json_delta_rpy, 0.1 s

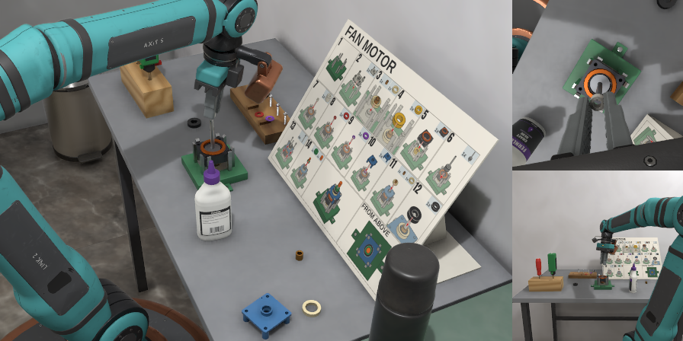R 399 76 160, -9 15 -98, 87 49 0, 14. Camera -248 -828 889, 50 60 -62, 77 -64 0

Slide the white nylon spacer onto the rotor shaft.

{"arm": {"position": {"x": -0.3, "y": -0.3, "z": -3.3}, "grip": 0.07}}
